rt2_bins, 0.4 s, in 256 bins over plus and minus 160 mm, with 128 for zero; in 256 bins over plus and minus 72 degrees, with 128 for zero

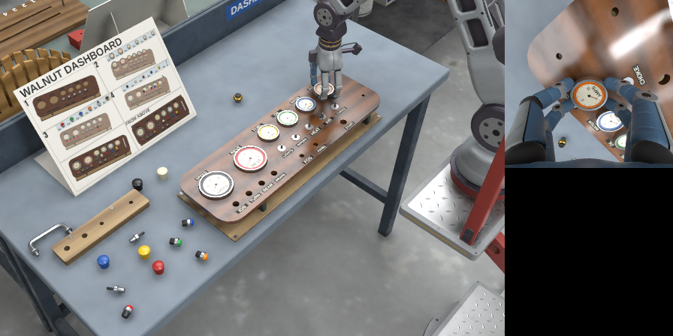R 749 33 85, 0 1 -100, -84 55 0, 43, tips 19 -29 147, 18 30 147, -18 32 146, -18 -31 146. Base. Camera 1 1103 1184, 46 -48 -74, -72 -69 0

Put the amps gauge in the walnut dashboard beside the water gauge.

0 128 128 129 128 128 128 145 128 122 128 128 133 128 128 133 128 128 123 128 128 128 128
